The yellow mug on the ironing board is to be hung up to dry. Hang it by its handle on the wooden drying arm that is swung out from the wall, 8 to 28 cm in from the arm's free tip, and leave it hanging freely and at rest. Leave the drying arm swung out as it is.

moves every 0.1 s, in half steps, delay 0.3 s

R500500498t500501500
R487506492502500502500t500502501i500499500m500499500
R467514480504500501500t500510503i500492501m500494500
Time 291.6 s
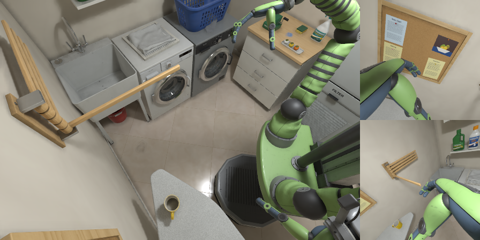C560 R563612395472565430410508543118t515472641i523610644m506610644e680629433 L539628249431564533550509586118t515527641i523390644m506390644e681626263

R443528463508500503500t500501501i500498500m500497500
R423540449513500504500m500499500
R411552437515502508500
R406562429517502508500
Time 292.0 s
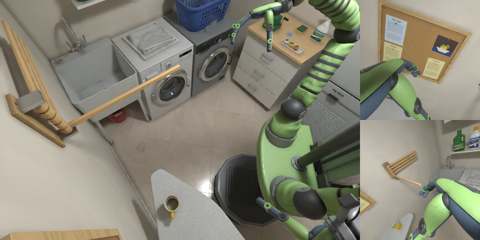C560 R560613393471566431410506543113t515478643i523606644m506607644e679629433 L539628249431564533550509586118t515527641i523390644m506390644e681626263

R408568423517502510500
R411572420517500508500 L500500498
R417576418517502508500
R423580415517502508500
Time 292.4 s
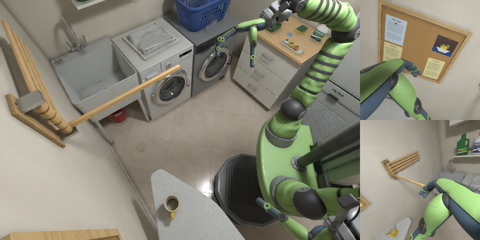C560 R545623383468571437410499544118t515475642i523608644m506607644e672624429 L539628249431564533550509586118t515527641i523390644m506390644e681626263

R428584412517502510500
R434586412517500510500
R438588411517500508500
R443590412517500508500
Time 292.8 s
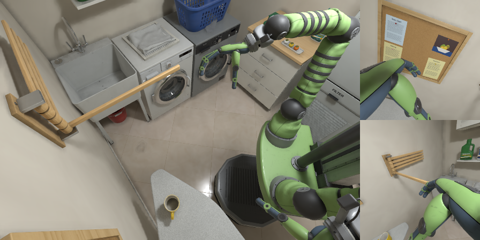C560 R531636370465576445411491544118t515475642i523608644m506607644e662620424 L539628248431564533550509586118t515527641i523390644m506390644e681626263

R446592410517502508500
R450594410517502510500
R452594409517502510500
R457596411517500508500
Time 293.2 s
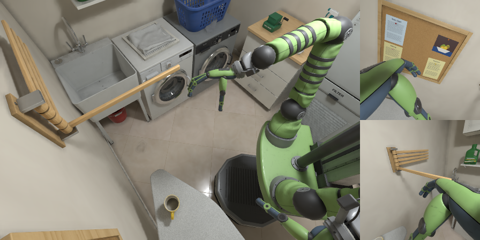C560 R520651356461579453412482543118t515475642i523608644m506607644e650617419 L539628248431564533550509586118t515527641i523390644m506390644e681626263

R458596410515500508500
R462600410515500508500e409504433
R466602409517500510500
R468602409517502510500
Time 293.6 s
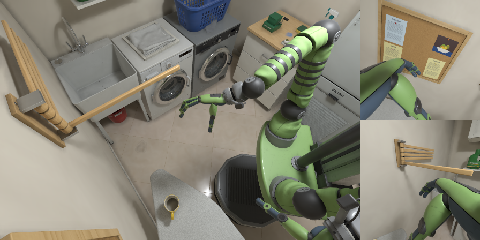C560 R511668341457582462413473541118t515475642i523608644m506607644e635616412 L539628248431564533550509586118t515527641i523390644m506390644e681626263

R471602411515502508500
R471604413511502507500
R473604415509500505500
R473606417
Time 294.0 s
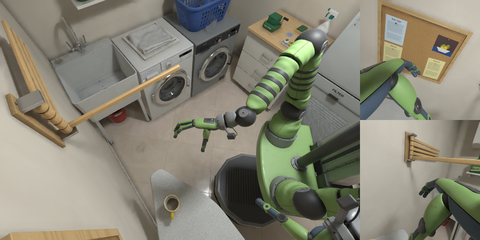C560 R505685326453583470415465539118t515475642i523608644m506607644e619617400 L539628248431564533550509586118t515527641i523390644m506390644e681626263

R476608418
R478608418
R480610420
R480610420 L502498502
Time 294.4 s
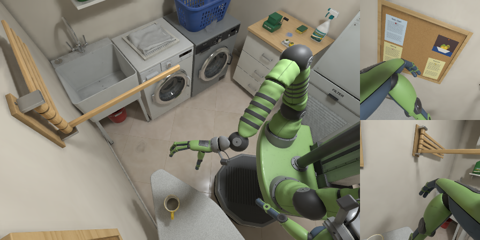C560 R500703311451583475416461537118t515475642i523608644m506607644e604622385 L539628248431564533550509586118t515527641i523390644m506390644e681626263

R478612424
R479612426
R479612432
R480608438
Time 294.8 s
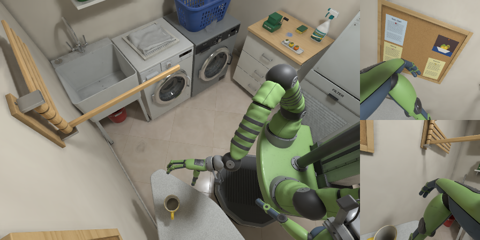C560 R496720299451583475416461537118t515475642i523608644m506607644e591631370 L539628248431564533550509586118t515527641i523390644m506390644e681626263

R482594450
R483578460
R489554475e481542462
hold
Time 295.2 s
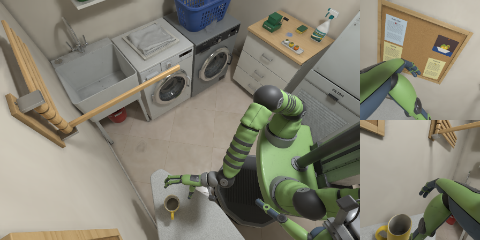C560 R492741286450583475416461537118t515475642i523608644m506607644e580645357 L539628248431564533550509586118t515527641i523390644m506390644e681626263

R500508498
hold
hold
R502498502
